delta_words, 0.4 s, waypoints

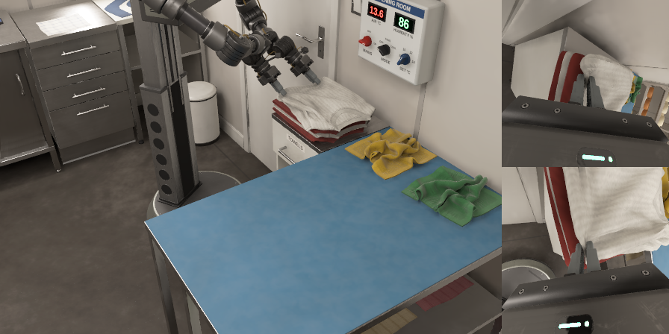R 89 1057 2024, 59 78 -20, 44 -52 -73, 7. L 242 1058 2116, 67 68 -32, 38 -67 -64, 8. Base. Camera 1959, -2 58 82, 100 4 0

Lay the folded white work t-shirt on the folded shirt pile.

R left 10 down 5 away 3 tipaway 0 close 4 L left 9 down 4 away 2 tipaway 0 open 1 B500500501
